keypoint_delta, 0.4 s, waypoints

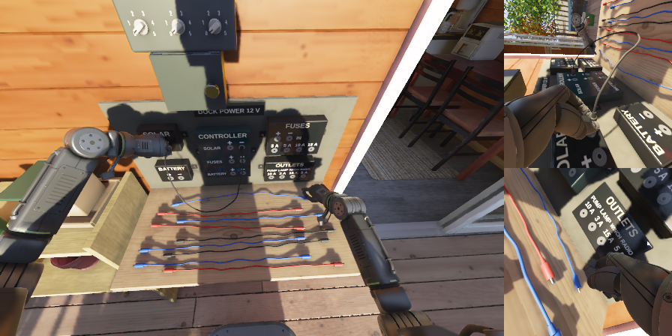R 238 621 433, 3 95 32, -46 -27 85, 0, tips 32 70 72, 18 88 105, 5 36 63, -8 33 55, -17 33 50. L -276 389 447, -4 72 70, -100 0 -5, 2, tips 15 -29 105, 13 -49 106, 5 -38 53, -9 -36 47, -18 -35 43. Base. Camera 654, 0 71 70, 100 0 0

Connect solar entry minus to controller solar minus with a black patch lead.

R500500500t500500500i500500500m500499500r500500499l500500500 L502499509504500501495500500t500489496i502511496m500500500r500500500l500500500 B500500500
